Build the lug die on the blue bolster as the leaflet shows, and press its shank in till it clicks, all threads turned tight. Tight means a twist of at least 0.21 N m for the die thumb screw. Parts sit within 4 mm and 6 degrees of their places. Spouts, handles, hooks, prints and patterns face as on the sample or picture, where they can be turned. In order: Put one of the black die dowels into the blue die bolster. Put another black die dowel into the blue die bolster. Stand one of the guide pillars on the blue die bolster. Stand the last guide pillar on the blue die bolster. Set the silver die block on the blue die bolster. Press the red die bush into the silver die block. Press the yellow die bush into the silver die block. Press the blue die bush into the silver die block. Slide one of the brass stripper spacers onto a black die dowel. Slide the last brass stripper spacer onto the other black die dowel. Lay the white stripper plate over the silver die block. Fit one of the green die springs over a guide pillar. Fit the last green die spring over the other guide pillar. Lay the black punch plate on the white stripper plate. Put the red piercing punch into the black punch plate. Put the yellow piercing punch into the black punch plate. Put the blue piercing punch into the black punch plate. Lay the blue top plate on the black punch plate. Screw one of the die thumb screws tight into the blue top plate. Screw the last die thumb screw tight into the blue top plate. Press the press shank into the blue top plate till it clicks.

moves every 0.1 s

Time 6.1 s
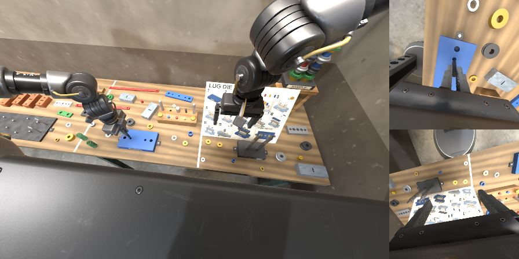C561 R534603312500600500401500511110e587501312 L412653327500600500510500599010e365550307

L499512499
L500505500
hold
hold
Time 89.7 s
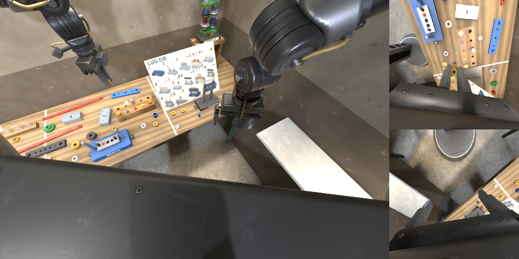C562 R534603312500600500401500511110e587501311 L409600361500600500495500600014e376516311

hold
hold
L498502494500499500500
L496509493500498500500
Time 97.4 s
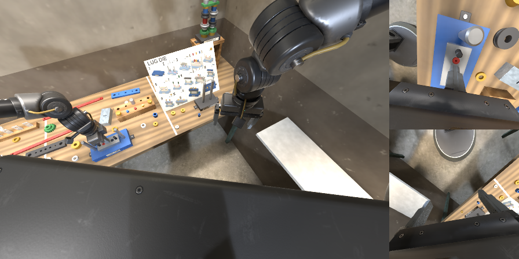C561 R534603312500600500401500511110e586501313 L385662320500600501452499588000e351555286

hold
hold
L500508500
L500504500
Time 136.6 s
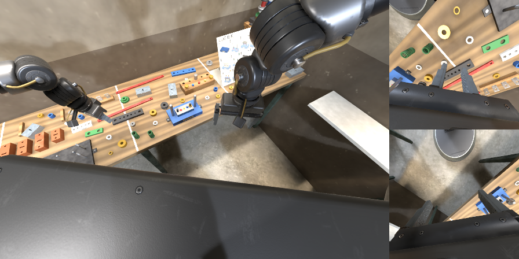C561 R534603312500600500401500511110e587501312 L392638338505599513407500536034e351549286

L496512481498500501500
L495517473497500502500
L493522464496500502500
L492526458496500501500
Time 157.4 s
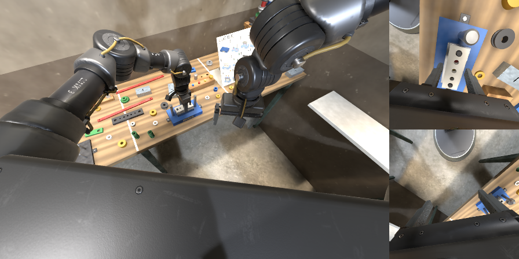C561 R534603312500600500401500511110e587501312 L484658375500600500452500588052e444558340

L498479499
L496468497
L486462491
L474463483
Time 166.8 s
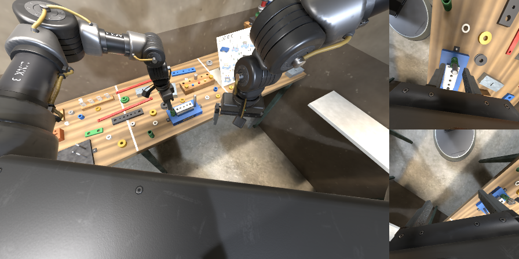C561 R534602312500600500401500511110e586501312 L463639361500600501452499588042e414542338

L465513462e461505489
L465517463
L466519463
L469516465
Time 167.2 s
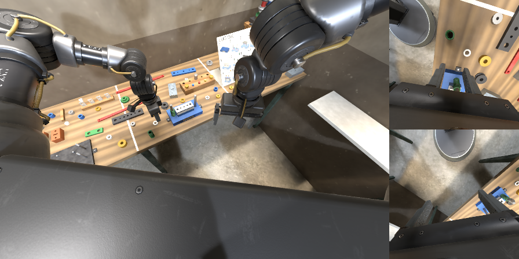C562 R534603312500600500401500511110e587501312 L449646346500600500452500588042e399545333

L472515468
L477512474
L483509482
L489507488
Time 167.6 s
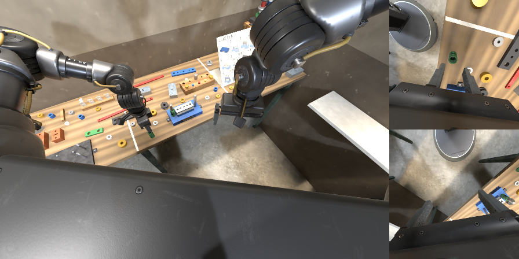C561 R534603312500600500401500511110e587501312 L440651335500600500452500588042e388550328

L495503494
hold
hold
hold
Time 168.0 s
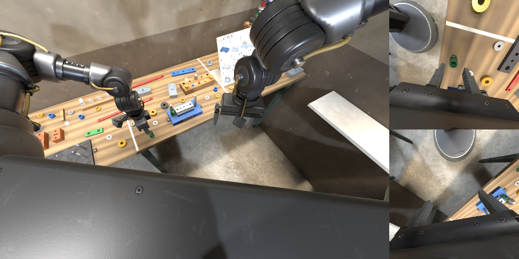C561 R534603312500600500401500511110e587501312 L438652333500600500452500588042e387550327

hold
L501506500
L502513500
L502522500e506513503
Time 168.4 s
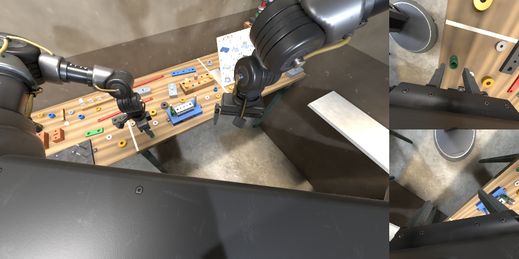C561 R534603312500600500401500511110e587501312 L439655334500600500452500588042e388552327

L502527500e507516503
L502525500
L500518500
L500509500
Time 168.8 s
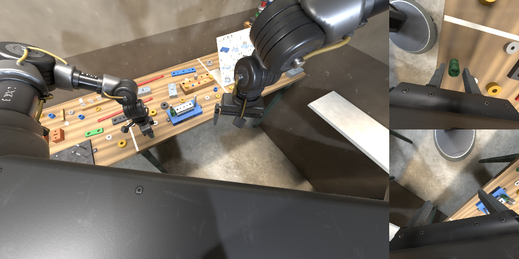C561 R534603312500600500401500511110e587501312 L439664334500600500452500588042e390558328

hold
hold
hold
L500500499500500500460
L500500499500500500460
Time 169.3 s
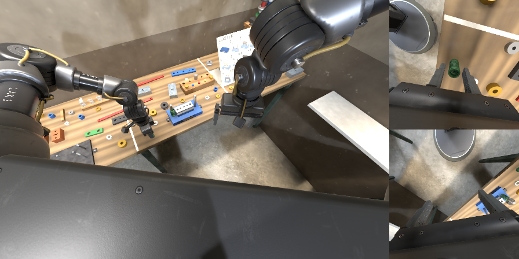C561 R534603312500600500401500511110e587501312 L439665333500600500452500588034e390559328

L500500499500500500460
hold
hold
hold
L500496500
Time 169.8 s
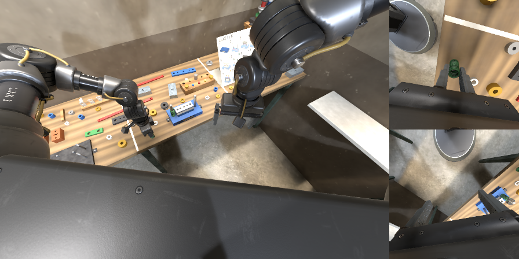C561 R534603312500600500401500511110e587501312 L439665333500600500452500588024e390559328

L500491500
L501481501
L502470502
L507460505
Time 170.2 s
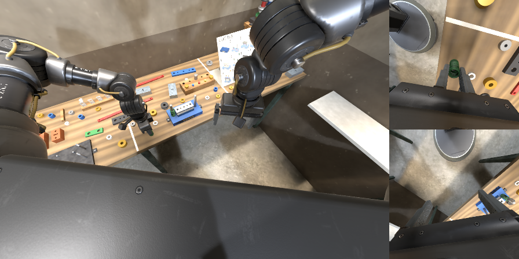C561 R534603312500600500401500511110e587501312 L440658334500600500452500588024e389554328

Re501500500 L513453510e507465505
L520454516e518464509
L528459523
L536467529
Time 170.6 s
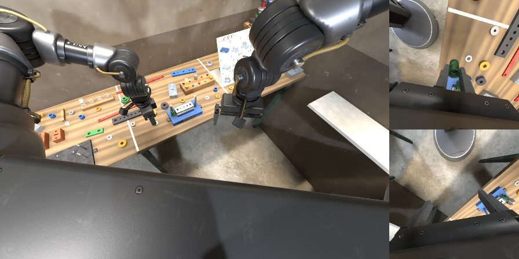C561 R534603312500600500401500511110e587501312 L449638342500600500452500588024e395541331

L540478532
L543484534
L544486535
L543488535
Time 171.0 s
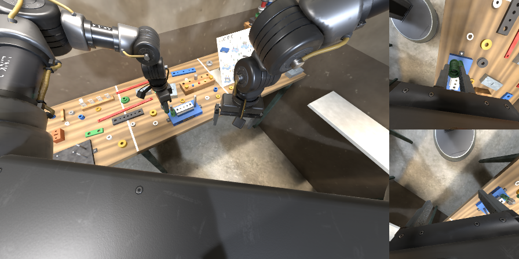C561 R534603312500600500401500511110e587501312 L466631356500600499452500588024e412537337

L543488535
L543488534e552494506
L544488535e555493503
L544490535
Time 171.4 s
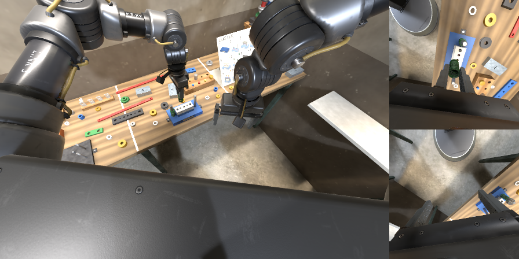C561 R534603312500600500401500511110e587501312 L484626370500600499452501588024e434534340

L544493536
L539501532
L531511526
L520518517
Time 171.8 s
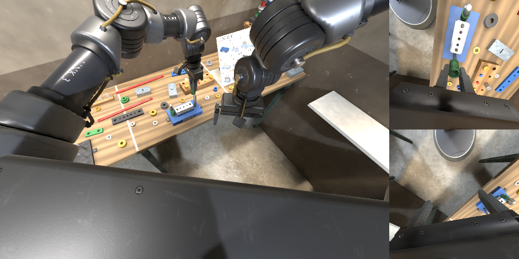C561 R534603312500600500401500511110e586501312 L499628382500600499452501588024e458538338

L509518509
L501513503
hold
hold
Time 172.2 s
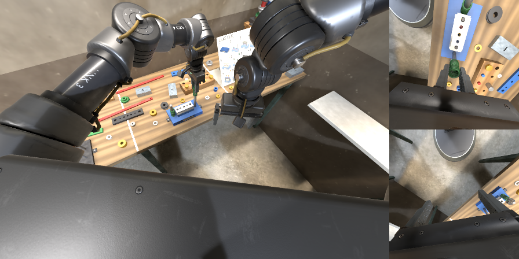C561 R534603312500600500401500511110e587501312 L500632384500600500452500588024e465544337

hold
hold
L500501500
L500502500
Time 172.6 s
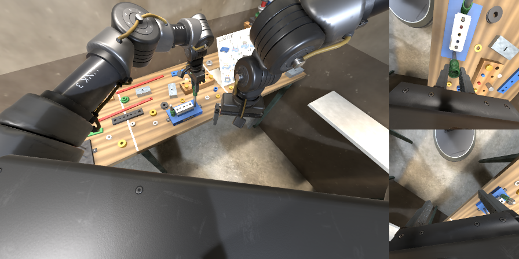C561 R534603312500600500401500511110e587501312 L500632384500600500452500588024e464544337

L500503500
L500504500
L500505499
L500506499
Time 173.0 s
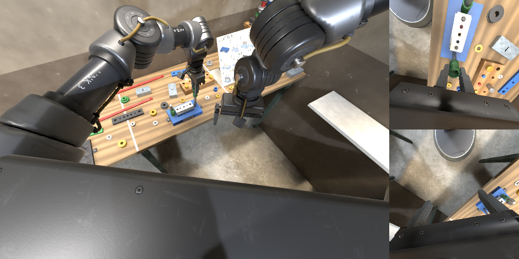C561 R534603312500600500401500511110e587501312 L500634384500600500452500588024e465545337

L500509500
L500513500
L500519500
L500524500
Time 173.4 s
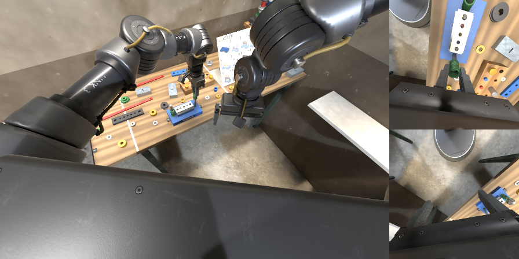C561 R534603312500600500401500511110e587501312 L501641384500600500452500588024e466549336

L500528500
L500529500
L500528500
L500524500
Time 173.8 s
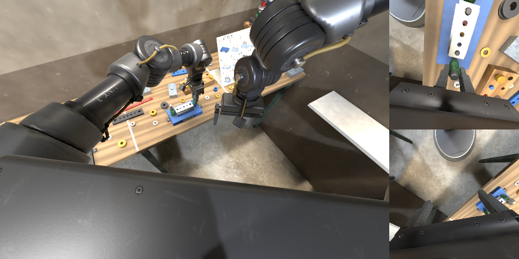C561 R534603312500600500401500511110e587501312 L500652384500600500452500588024e469559334

L500518500
L500512500
L500507500
L500504500
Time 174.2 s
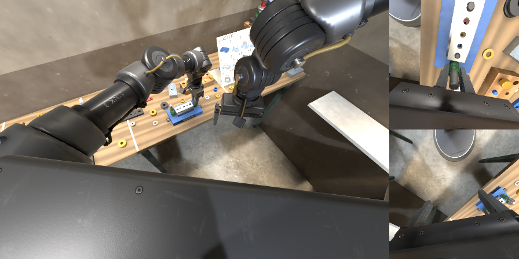C561 R534603312500600500401500511110e587501312 L500657384500600500452500588024e472564333

L500502499
hold
hold
L500501500500500500534
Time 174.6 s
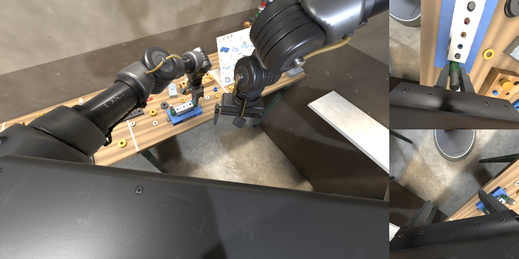C561 R534603312500600500401500511110e587501312 L500657384500600500452500588024e472564333

hold
hold
hold
hold
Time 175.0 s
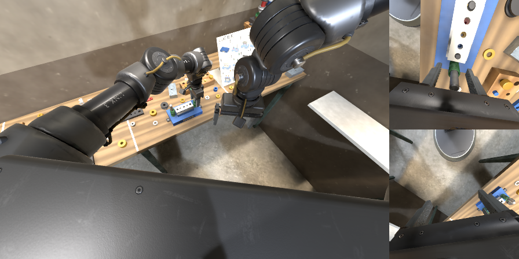C561 R534603312500600500401500511110e587501312 L500658384500600500452500588058e472564333

hold
L500498500
L500493500
L500487500
L497475499e484474510
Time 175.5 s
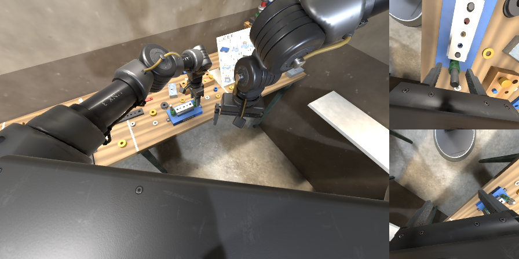C561 R534603312500600500401500511110e587501312 L501655384500600500452500588058e471562333

L492466498
L478462497
L463467494
L450477493
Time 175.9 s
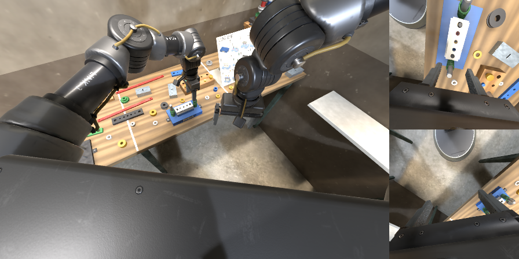C561 R534603312500600500401500511110e586501312 L492641383500600501452499588058e454548339

L444489491499501500500e435481508
L441498491e438488503
L442502490e441492499
L443502491e444494495
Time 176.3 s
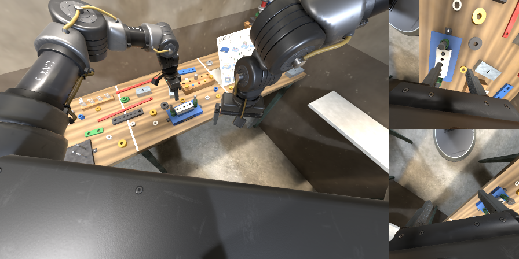C561 R534603312500600500401500511110e587501312 L469639379500600500453500588058e429542340

L443503491e447495492
L442503491500501500500
L443502491
L442503490
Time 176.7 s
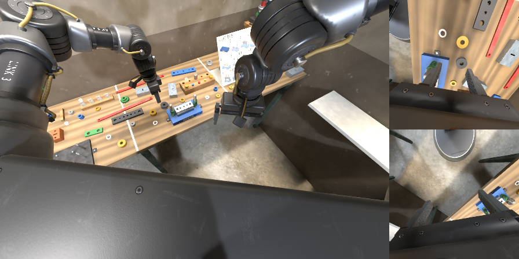C561 R534602312500600500401500511110e587501312 L445639375500600501454500589058e408540336

L442503491
L443503491e460497482
L443503491e465497482
L443506491e462504479
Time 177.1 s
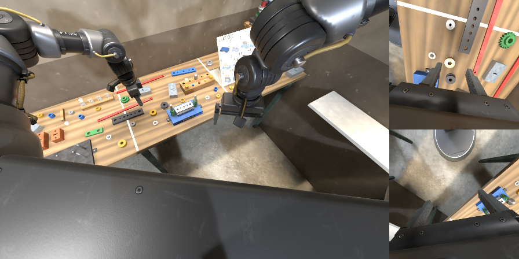C561 R534602312500600500401500511110e587501312 L422641371500600500454500589058e390540328

L444511491e463513478
L448522492500501500500
L456531494
L470537496
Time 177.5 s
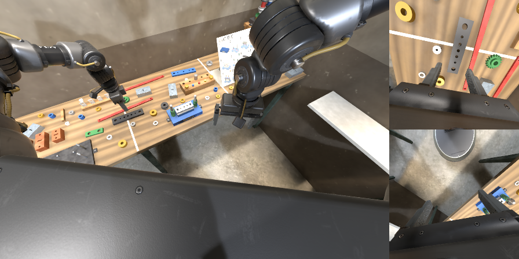C561 R534603312500600500401500511110e587501312 L401650368501600500455500589058e379547321

L484536498
L494529499
L499519500e502517501
L500509500e501510501
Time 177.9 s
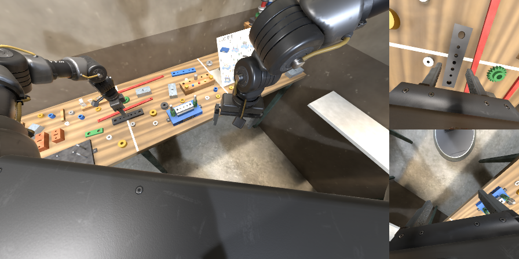C562 R534603312500600500401500511110e587501312 L396662367500600500455500589058e379555320

Le499505499
hold
hold
hold
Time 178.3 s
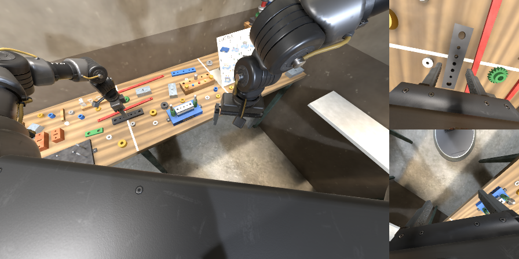C561 R534603312500600500401500511110e587501312 L396662367500600500455500589058e379556320

L501505500
L500510500500501500500
L500518500
L500523500
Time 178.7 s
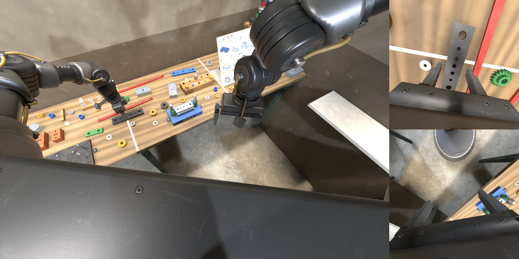C561 R534603312500600500401500511110e587501312 L396668367500600500455500589058e380559321

L500521500
L500514500
L500507500
hold
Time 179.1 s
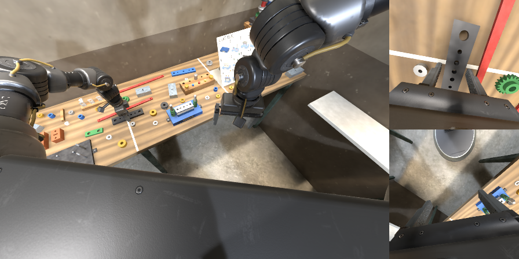C561 R534603312500600500401500511110e587501312 L396673367500600500455500590058e382563322

hold
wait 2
L500500501500500500460
L500500501500500500460
L501500500500500500460
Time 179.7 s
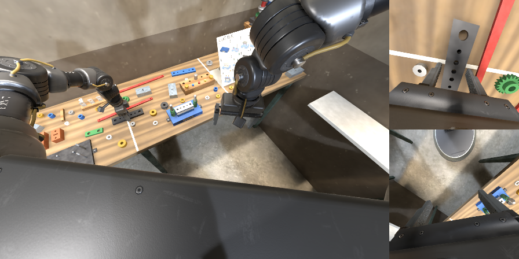C561 R534603312500600500401500511110e587501312 L396673367500600500455500589054e382563322

L501499499500500500460
L500499500500500500460
L500499500500500500490
L500496500500500500490
L500491500500500500490
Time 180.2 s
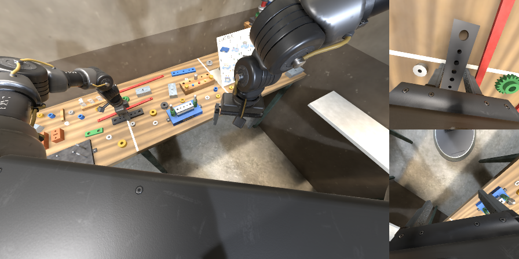C561 R534603312500600500401500511110e587501312 L396673367500600500455500590044e382563322

L502481500
L505470500
L512458500
L521452501e497470501
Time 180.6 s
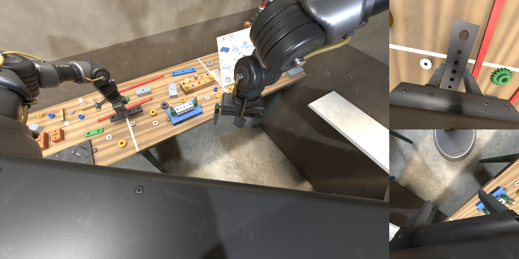C562 R534603312500600500401500511110e587501311 L398663367500600500455500589044e380557320

L531454503500499500500e505471506
L540463503
L548471504
L552477504
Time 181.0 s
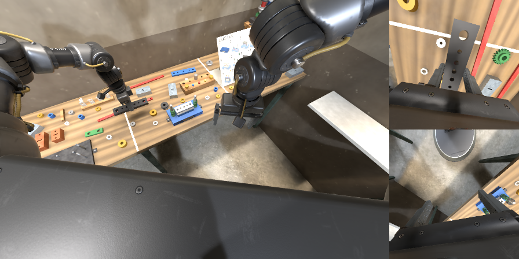C562 R534603312500600500401500511110e587501312 L410650368500600500454500589044e384548324

L554481504500500500500
L554483503
L554484503e535492517
L553484503e536490516
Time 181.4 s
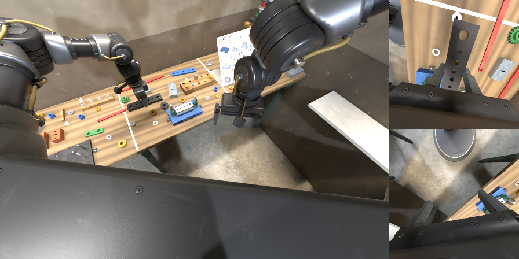C562 R534603312500600500401500511110e587501312 L434643370500600500454500589044e396546331

L554484504500499500500
L554484503
L554484503
L553484504
